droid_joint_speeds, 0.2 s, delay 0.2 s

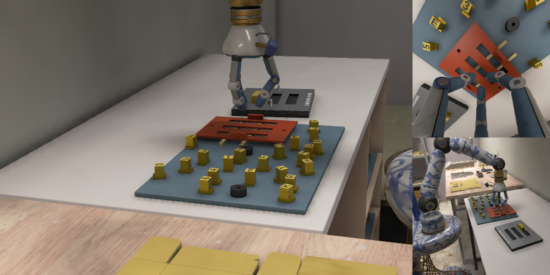R joints -19 21 -22 102 10 59 -22, 498 10 77, -1 1 -100, 96 26 -1, 25, tips 0 -21 146, 18 10 146, -18 10 146. Torso joints 461. Base. Camera 165 1185 395, 32 -90 -31, -94 -33 -3

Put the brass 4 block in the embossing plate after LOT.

[-0.38, -0.02, 0.30, 0.00, -0.16, -0.07, 0.05, 0.82, 0.000, 0.000, 0.000, 0.000, 0.000, 0.000, 0.000, 0.000, 0.000, 0.000, 0.000, 0.000, 0.00]
